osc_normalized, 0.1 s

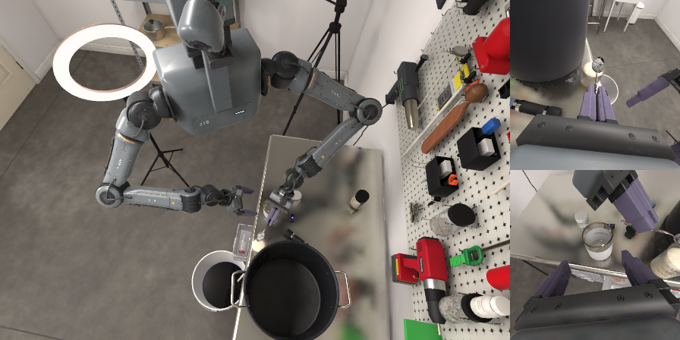R 302 21 120, 16 75 -64, 98 -21 0, 94. L 411 60 132, 43 -64 -64, -80 -59 5, 6. Base. Camera 746 -121 1251, -46 16 -87, 36 93 -1

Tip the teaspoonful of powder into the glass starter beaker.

[0.000, 0.000, 0.000, 0.000, 0.000, 0.000, -1.00, 0.026, -0.036, -0.014, -0.022, 0.044, 0.006, 1.00, 0.000, 0.000, 0.000]
